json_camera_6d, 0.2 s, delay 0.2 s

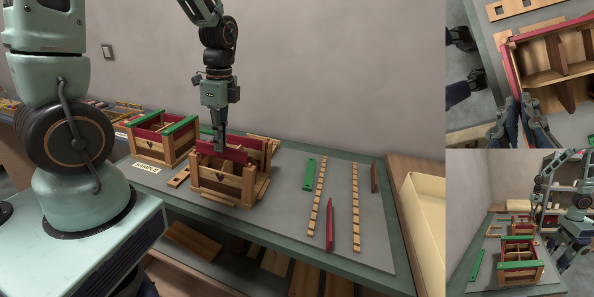R -7 -13 637, 1 88 48, 45 -43 78, 7. Base. Camera 496, -1 -88 -48
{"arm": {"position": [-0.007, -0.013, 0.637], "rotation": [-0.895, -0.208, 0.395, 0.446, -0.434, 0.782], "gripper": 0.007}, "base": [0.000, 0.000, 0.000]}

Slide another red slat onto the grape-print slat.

{"arm": {"position": [-0.007, -0.007, 0.641], "rotation": [-0.895, -0.211, 0.393, 0.447, -0.417, 0.791], "gripper": 0.007}, "base": [0.000, 0.000, 0.000]}
